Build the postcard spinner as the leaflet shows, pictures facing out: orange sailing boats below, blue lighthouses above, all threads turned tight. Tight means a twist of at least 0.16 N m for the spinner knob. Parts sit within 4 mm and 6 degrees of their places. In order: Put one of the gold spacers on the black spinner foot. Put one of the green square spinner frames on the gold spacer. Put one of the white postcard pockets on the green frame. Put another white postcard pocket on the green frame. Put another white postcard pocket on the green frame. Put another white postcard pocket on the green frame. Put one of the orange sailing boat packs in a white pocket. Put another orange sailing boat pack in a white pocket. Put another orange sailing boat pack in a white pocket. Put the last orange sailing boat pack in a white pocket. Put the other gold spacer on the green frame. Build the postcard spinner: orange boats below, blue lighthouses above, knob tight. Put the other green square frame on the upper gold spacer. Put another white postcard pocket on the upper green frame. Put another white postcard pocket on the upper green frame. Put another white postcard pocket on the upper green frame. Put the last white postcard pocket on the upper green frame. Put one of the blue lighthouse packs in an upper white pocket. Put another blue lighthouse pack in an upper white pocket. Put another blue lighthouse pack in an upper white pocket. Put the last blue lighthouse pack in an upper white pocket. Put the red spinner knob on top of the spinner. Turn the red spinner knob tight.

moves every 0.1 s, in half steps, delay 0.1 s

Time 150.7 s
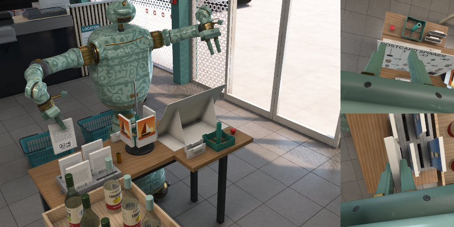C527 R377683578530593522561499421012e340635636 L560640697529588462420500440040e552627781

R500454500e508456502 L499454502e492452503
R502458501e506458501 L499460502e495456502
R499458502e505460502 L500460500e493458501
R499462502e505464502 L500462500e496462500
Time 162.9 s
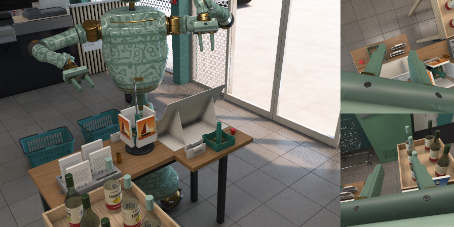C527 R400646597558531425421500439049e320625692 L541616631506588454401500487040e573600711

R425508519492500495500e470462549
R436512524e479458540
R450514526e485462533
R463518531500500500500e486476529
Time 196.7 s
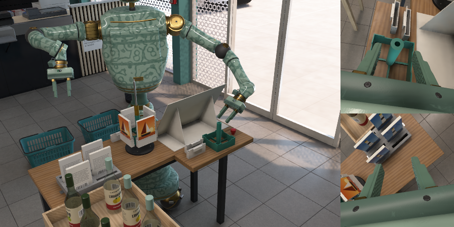C527 R371660609506588453401500487049e322608689 L565717649434561456444500583055e573648729

L481524488
L477534484498500500500
L479538486
L481536488
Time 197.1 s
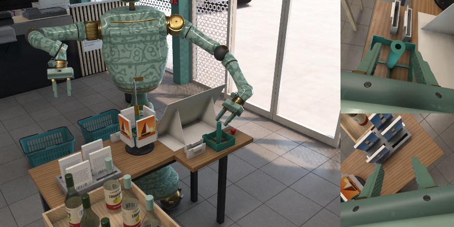C527 R371660609506588454401500487049e322608689 L562722646434561456444500583055e570651726

L483532489
L490520495
hold
hold
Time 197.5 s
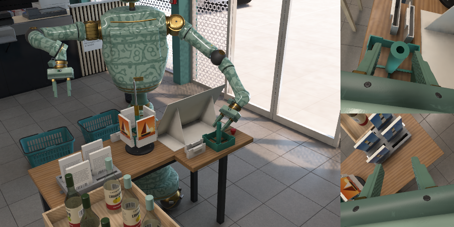C527 R371660609506588454401500487049e322608689 L558728644434561455444500583055e566656722

L502498500500500498491
hold
L500498500500500500491
hold
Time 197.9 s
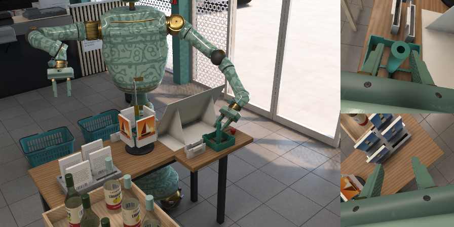C527 R371660609506588453401500487049e322608689 L559728644435561455444501583046e566655722

L500500500500500500491
hold
L498498500500500500491
hold
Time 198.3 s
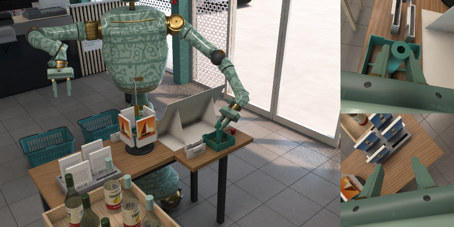C527 R371660609506588453401500487049e322608689 L559729644435561455444501583028e566656722

L500498502
hold
hold
hold
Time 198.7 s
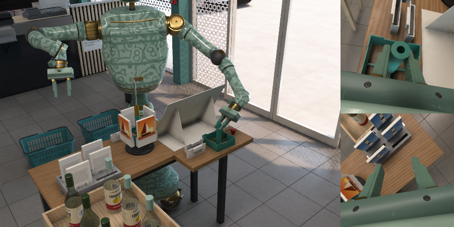C527 R371660609506588453401500487049e322608689 L558729644435561455444501583025e566655722

L500476500
L500450500
L500426504
L497406506
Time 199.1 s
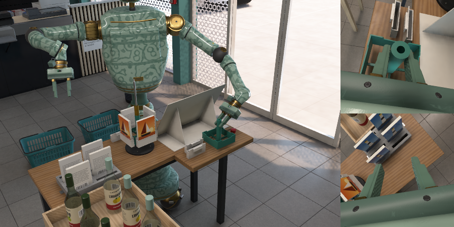C527 R371660609506588454401500487049e322608689 L558722644435562456444501583025e569653725

L495384508
L493370509500498502500
L489360509
L481356508
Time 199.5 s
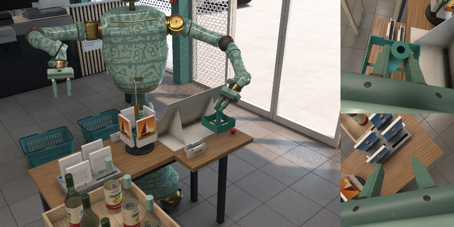C527 R371660609506588454401500487049e322608689 L557698646436562455443500582025e578639735

L470356507
L460360501
L446368497498500500500
L431376494
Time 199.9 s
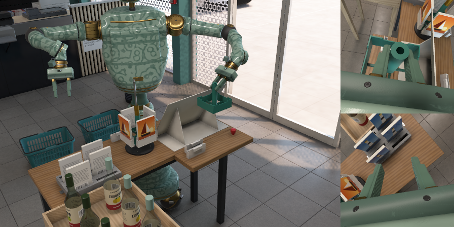C527 R371660609506588453401500487049e322608689 L550668647436562455443500582025e583625743

L413388490500498500500
L398400483
L384420478e493506446
Re498496500 L377434477
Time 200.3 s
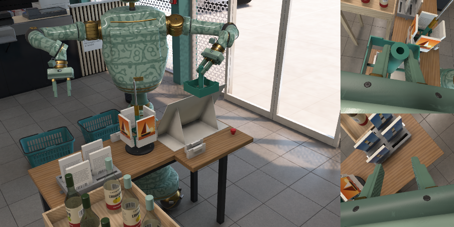C527 R371660609506588453401500487049e322608689 L530646644437562454442501581025e583622740

L372444477
L368448479
L366452484500498500500
L364450486
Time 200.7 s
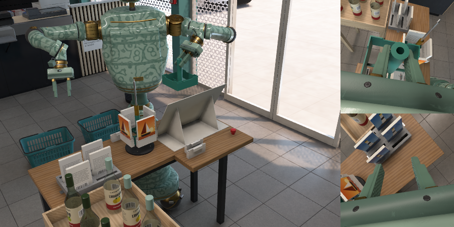C527 R371660609506588453401500487049e322608689 L503635640436562454442501581025e579623723

L365452492
L365452498500498502500
L366456506
L369460512498498500500
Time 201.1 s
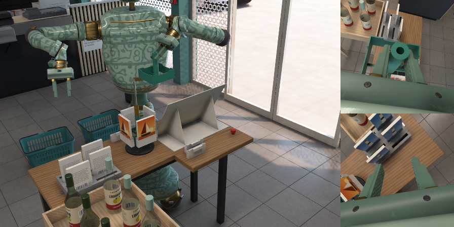C527 R371660609506588454401500487049e322608689 L475625638437562453441500581025e567621701

L383476512
L405494512
L443518509
L476534504
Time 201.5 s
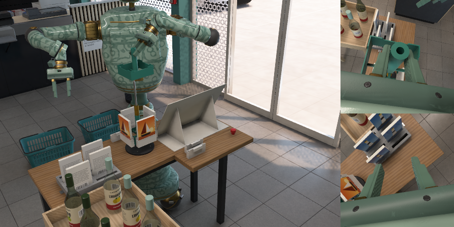C527 R371660609506588454401500487049e322608689 L451622640438562453440501580025e551616685

L496528502
hold
hold
hold
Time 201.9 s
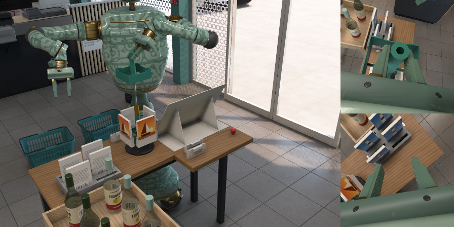C527 R371660609506588454401500487049e322608689 L450626640437562453440501580025e549619684

L502506502500498502500
L504514502
L502518502500500502500
L500518502
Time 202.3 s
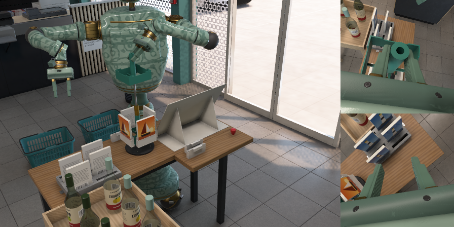C527 R371660609506588454401500487049e322608689 L450628640437561452440500580025e550620684

L500518502
L500516502
L502516502
L500516502
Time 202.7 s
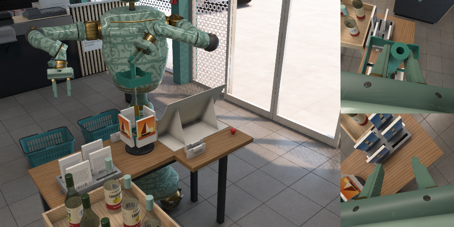C527 R371660609506588454401500487049e322608689 L450632640437561452440500580025e550623685

hold
hold
hold
L502518502
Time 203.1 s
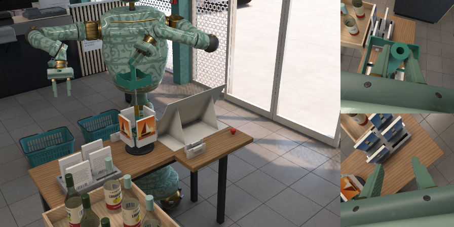C527 R371660609506588454401500487049e322608689 L450634640437561452440500580025e550624685

L502542502
L500562502
L500574502
L500580502
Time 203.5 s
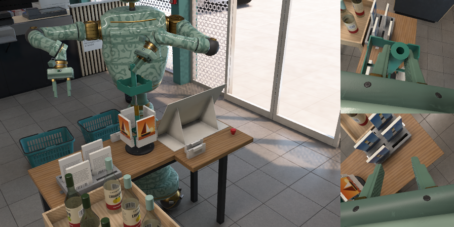C527 R371660609506588454401500487049e322608689 L450644640437561452440500580025e551629687

L500580502
L500570502
L500558502
L500540502
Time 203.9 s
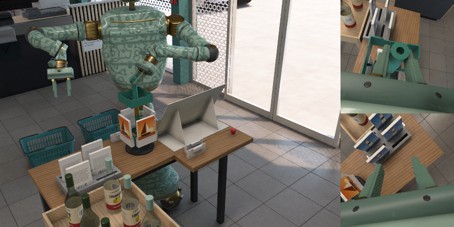C527 R371660609506588454401500487049e322608689 L450660640437561452440500580025e551639691

L500524502
L500512502
hold
hold
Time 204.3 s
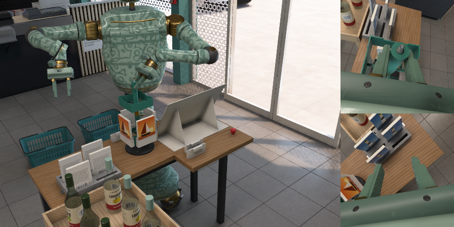C527 R371660609506588453401500487049e322608689 L450664640437561452440500580025e551643692

hold
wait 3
L500504502502500500519
hold
hold
